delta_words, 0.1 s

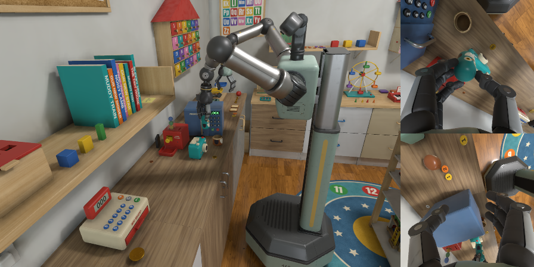R 141 439 1584, -1 100 -1, 87 1 -49, 71, tips 0 -45 145, 23 44 146, 0 44 146, -23 44 146. L -4 499 1242, -9 100 -1, 36 3 -93, 37, tips 0 22 144, 23 -25 147, 0 -32 148, -23 -13 143. Base. Camera 1464, -2 43 90, 100 6 0

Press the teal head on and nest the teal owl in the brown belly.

R right 0 open 1t500499500i500501500m500501500r500501500 L right 26 down 23 away 18 tipaway 0 close 15t500481493i500513496m500521495r500499500 B500500500
